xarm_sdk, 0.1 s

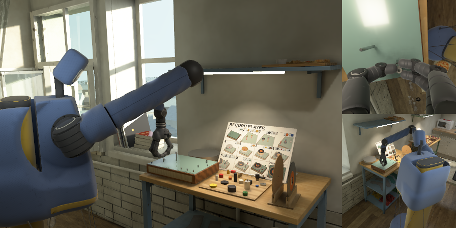R 609 154 96, 1 1 -100, -98 -21 -1, 4, tips 0 -15 159, 15 8 158, -15 15 161. Base. Camera -71 -1486 623, 41 90 -15, 91 -42 -3
arm.set_servo_cartesian([609.4, 153.7, 95.9, -179.5, 0.2, -77.7])
arm.set_gripper_position(22)
arm.move_thumb(0.0, -15.2, 159.0)
arm.move_index(15.2, 7.6, 158.1)
arm.move_middle(-15.2, 14.9, 160.6)
base.move(0.0, 0.0, 0.0)

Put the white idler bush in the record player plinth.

arm.set_servo_cartesian([613.5, 149.7, 96.0, -179.5, 0.2, -77.7])
arm.set_gripper_position(0)
arm.move_thumb(0.0, -10.8, 155.7)
arm.move_index(15.2, 7.4, 157.9)
arm.move_middle(-15.2, 9.3, 157.9)
base.move(0.0, -0.1, 0.0)
